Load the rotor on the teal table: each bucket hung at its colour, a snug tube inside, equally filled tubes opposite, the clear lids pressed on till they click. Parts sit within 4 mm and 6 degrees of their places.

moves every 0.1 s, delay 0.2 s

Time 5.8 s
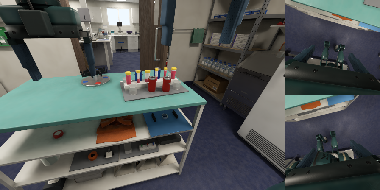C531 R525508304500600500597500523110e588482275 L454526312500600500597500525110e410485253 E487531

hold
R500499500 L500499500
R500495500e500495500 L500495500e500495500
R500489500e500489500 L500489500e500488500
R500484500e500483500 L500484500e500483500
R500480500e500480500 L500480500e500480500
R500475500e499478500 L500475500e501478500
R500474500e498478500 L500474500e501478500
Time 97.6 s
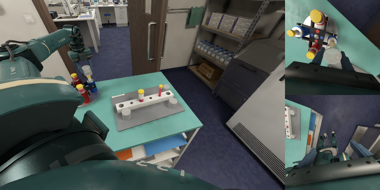C543 R579503253500600500575500433110e591477184 L412594401500600500576500565049e408540326 E542543

hold
hold
hold
L501510500
L502519499
L501524500
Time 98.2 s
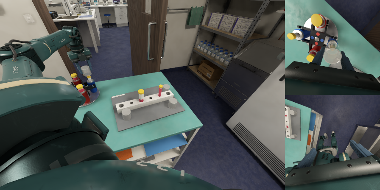C543 R579503253500600500575500433110e591477184 L410595402499600500575500566049e409540327 E542543

L500524500
L500520500
L500514500
L500512500
L500511500
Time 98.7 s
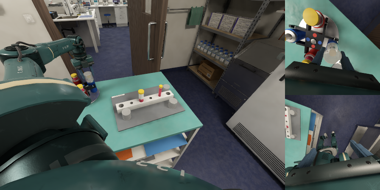C543 R579503253500600500575500433110e591477184 L410605402499600500575501566049e410541327 E542543

L500512500
L500515500
L500515500
L500514500
L500509500
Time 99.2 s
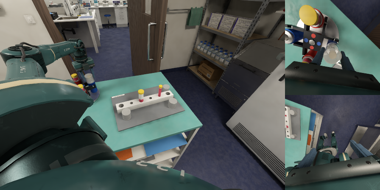C543 R578503253500600500575500433110e591477185 L410608403499600501575500566049e410542329 E542543

L500503500
L500502500
hold
hold
hold
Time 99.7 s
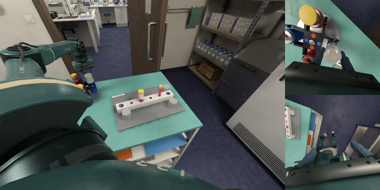C543 R579503253500600500575500433110e591477184 L410608402499600500575501566049e410541328 E542543

L500501501500500500500
hold
hold
hold
L500500500
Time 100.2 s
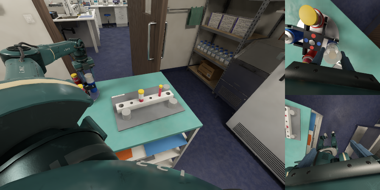C543 R579503253500600500575500433110e591477184 L410608402499600501575500566049e410541328 E542543

hold
hold
hold
L500500500500500500512
hold
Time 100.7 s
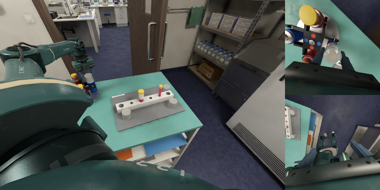C543 R579503253500600500575500433110e591477184 L410608402499600501575500566049e410541327 E542543

hold
hold
hold
L500492500
L500480500
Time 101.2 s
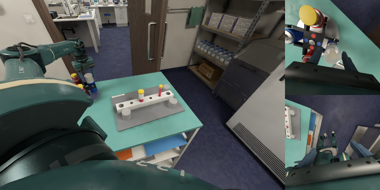C543 R579503253500600500575500433110e591477184 L410608402499600501575500566061e410541327 E542543

L501470499500501500500
L504466496
L510469491
L517477485499501500507
L525488478499502500500
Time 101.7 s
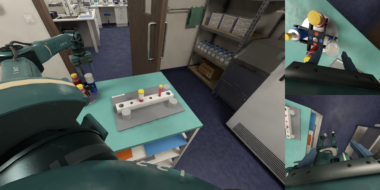C543 R579503253500600500575500433110e591477184 L411599402499600501576500565061e408540326 E542543

L532497472500503500500
L536506468500503499500
L539513466499504499500
L541517465499504499500
L541519465499504499500e495503491
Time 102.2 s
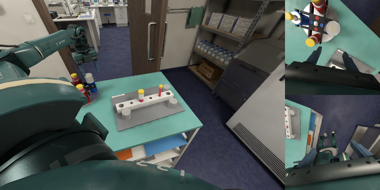C543 R579503253500600500575500433110e591477184 L425592389499600501578500562068e401541318 E542543

L540519465499504499500e497503495
L540519465499505499500e500503497
L540519464499505499500
L541519465499504499500
L541520465499504499500
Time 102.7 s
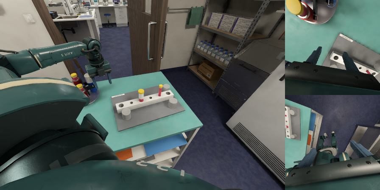C543 R578502253500600500575500433110e591477184 L446601371499600500583500556068e398541314 E542543

L540520466500504499500
L538521467500503500500
L535522469499503500500
L528521475
L518519484
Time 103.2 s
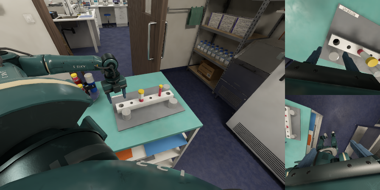C543 R579503253500600500575500433110e591477184 L468611353500600500586500550068e402541320 E542543

L509513492500501499500
L503506497
L501501499
hold
hold
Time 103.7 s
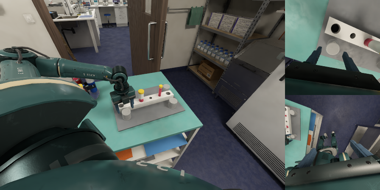C543 R579503253500600500575500433110e591477184 L476619346500600500588500548068e408542325 E542543

L500508501
L500520502
L500527502
L500527501
L500519500
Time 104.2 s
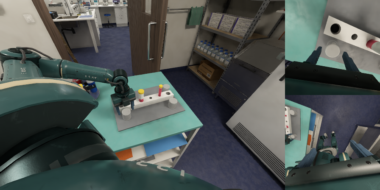C543 R579503253500600500575500433110e591477184 L476625346500600500588500548068e409543326 E542543

L500508499
hold
L500500500500500500470
hold
hold
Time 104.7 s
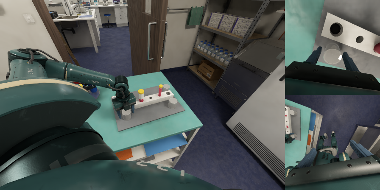C543 R579503253500600500575500433110e591477184 L476631346500600500588500548068e411544328 E542543

hold
hold
hold
hold
L500491500
L499478500500499500500
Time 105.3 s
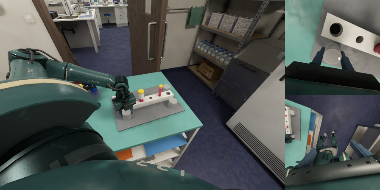C543 R579503253500600500575500433110e591477184 L476631346500600500588500548049e411544328 E542543

L494467502
L489462504500499501500
L481462507500498501500
L473465510500498500500
Re501500500 L465470513500497500500e477502472
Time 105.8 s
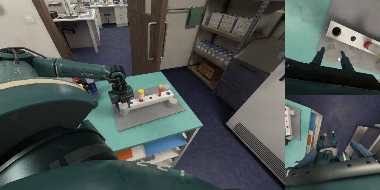C543 R579503253500600500575500433110e591477184 L473617347500600500587500549049e406542324 E542543

L459475515500496501500
L455480516500496501500
L451484517500496501500
L450487518500495500500
L449488519500495500500e490504479
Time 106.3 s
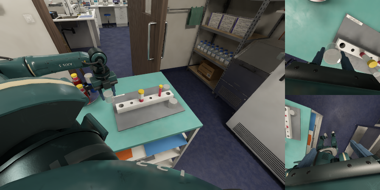C543 R579503253500600500575500433110e591477184 L455604354500600500584500554049e395542309 E542543

L449488519500495501500
L449488519500495501500
L450488518500495501500
L450487518501494501500e498501495
L450488518501494501500e499503497
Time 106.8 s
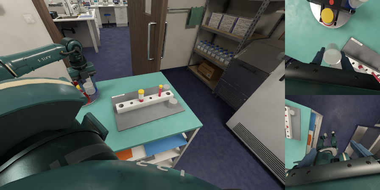C543 R579503253500600500575500433110e591477184 L425597364500600499578500562049e390543299 E542543

L449488519500495501500e501501502
L449489519500496501500e503498508
L449491519500496501500
L451496518500496501500
L455502517500496501500
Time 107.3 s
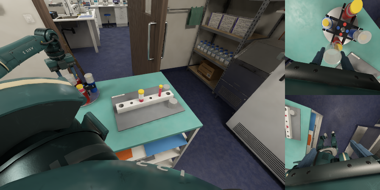C543 R579503253500600500575500433110e591477184 L401591372500600499573501568049e390543299 E542543

L466509513
L480514509501499501500
L491513504
L498506502
hold
